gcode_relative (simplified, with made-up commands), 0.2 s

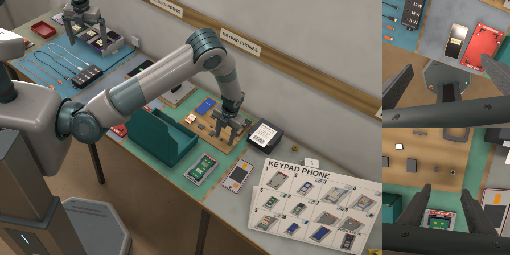R 358 -680 72, -1 0 -100, -48 -88 0, 57. L 518 -67 348, 0 0 -100, 0 -100 0, 128. Base. Camera -593 -632 1279, 63 7 -77, 16 -99 5

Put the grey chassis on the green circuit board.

T1 G91 G1 X38.6 Y-22.8 Z-3.0
